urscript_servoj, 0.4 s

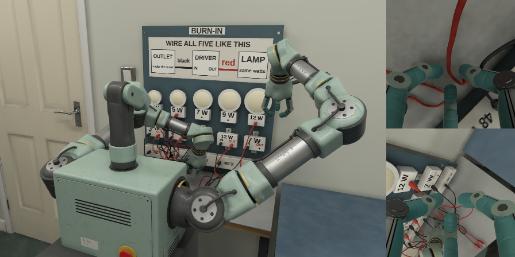R joints 150 51 -110 93 -109 109 3, 503 -328 373, 56 1 -83, -83 -2 -56, 23, tips 0 -19 147, 17 10 146, -17 10 147. L joints 110 0 -113 86 -123 101 131, 563 10 44, 36 30 -88, 10 93 36, 24, tips 0 20 147, 17 -10 147, -17 -10 147. Torso joints 197. Base. Camera -505 -367 583, 91 32 -28, 34 -94 2
servoj([2.6153, 0.8845, -1.9211, 1.6229, -1.8952, 1.8968, 0.0588]) # right
rq_move(214) # right
set_thumb([0.000, -0.019, 0.147]) # right
set_index([0.017, 0.010, 0.146]) # right
set_middle([-0.017, 0.010, 0.147]) # right
servoj([1.9260, 0.0087, -1.9777, 1.4983, -2.1509, 1.7711, 2.2916]) # left
rq_move(213) # left
set_thumb([0.000, 0.020, 0.147]) # left
set_index([0.017, -0.010, 0.147]) # left
set_middle([-0.017, -0.010, 0.147]) # left
set_torso([0.197])
set_base([0.000, 0.000, 0.0000])

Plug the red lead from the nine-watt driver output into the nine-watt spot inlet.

set_middle([-0.016, 0.009, 0.146]) # right
servoj([1.9114, 0.0141, -1.9846, 1.4965, -2.1614, 1.7591, 2.2963]) # left
rq_move(212) # left
set_thumb([0.000, 0.021, 0.147]) # left
set_index([0.018, -0.010, 0.147]) # left
set_middle([-0.017, -0.009, 0.147]) # left
